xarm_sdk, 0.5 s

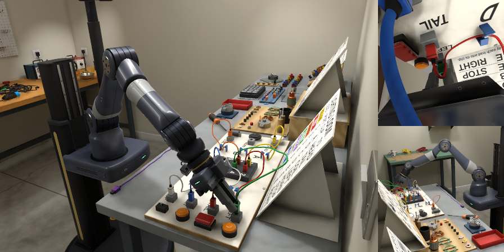R 722 -230 57, 65 0 -76, 0 100 0, 14. Base. Camera 924 -781 511, -46 81 -37, 88 48 -6
arm.set_servo_cartesian([722.3, -229.8, 57.1, 179.7, 40.2, 179.6])
arm.set_gripper_position(106)
base.move(0.0, 0.0, 0.0)

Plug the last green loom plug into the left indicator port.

arm.set_servo_cartesian([723.9, -229.7, 39.6, 179.7, 39.5, 179.6])
arm.set_gripper_position(0)
base.move(0.0, -0.1, 0.0)
